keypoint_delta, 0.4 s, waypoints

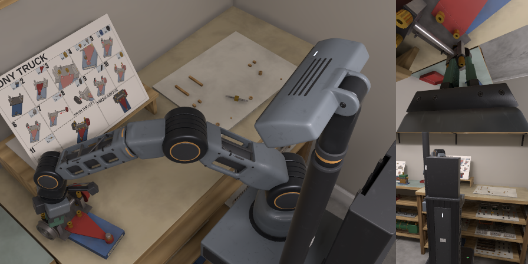R -379 1079 630, -17 98 -10, 52 0 -85, 16. Base. Camera 1186, 0 76 65, 100 0 0

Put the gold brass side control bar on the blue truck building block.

R603483611509502524509499488 B500500500
